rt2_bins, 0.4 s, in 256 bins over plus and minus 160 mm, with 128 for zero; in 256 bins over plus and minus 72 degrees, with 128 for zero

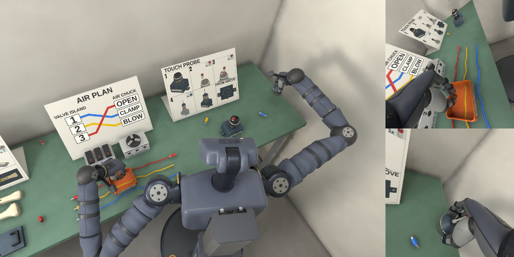R 585 -406 182, 0 0 -100, 96 -29 0, 49, tips 14 16 124, 21 80 125, 3 79 125, -13 74 122, -28 76 109. L 203 402 80, 0 0 -100, -77 64 0, 6, tips 15 -35 124, 23 -55 125, 6 -57 125, -10 -43 55, -22 -42 51. Base. Camera -262 183 1170, 53 -10 -84, -10 -99 5

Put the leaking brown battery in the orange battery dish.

0 128 128 128 128 128 128 166 129 128 128 128 128 128 128 128 128 128 128 128 128 128 128 133 131 110 128 128 128 255 128 128 128 128 128 128 128 128 128 128 128 128 128 128 128 128 128 128
